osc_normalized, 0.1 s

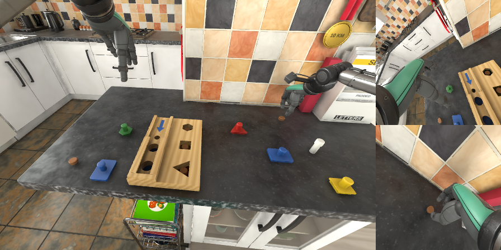R 646 -461 52, 1 0 -100, 99 -17 1, 21, tips 15 22 125, 15 72 125, 6 43 74, -9 41 66, -21 39 60. L 568 110 263, 0 0 -100, -100 0 0, 96, tips 15 12 123, 21 -106 124, 4 -106 125, -13 -107 122, -28 -104 102. Base. Camera 141 -8 413, 77 -7 -64, -9 -100 1

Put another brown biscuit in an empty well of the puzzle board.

[-0.001, -0.002, -0.002, -0.009, 0.007, -0.004, 0.56, 0.000, 0.000, 0.000, 0.000, 0.000, 0.000, 0.000, 0.000, 0.000, 0.000, 0.000, 0.000, 0.000, 0.000, 0.000, 0.000, 0.000, 0.000, 0.000, 0.000, 0.000, -1.00, 0.000, 0.000, 0.000, 0.000, 0.000, 0.000, 0.000, 0.000, 0.000, 0.000, 0.000, 0.000, 0.000, 0.000, 0.000, 0.000, 0.000, 0.000]
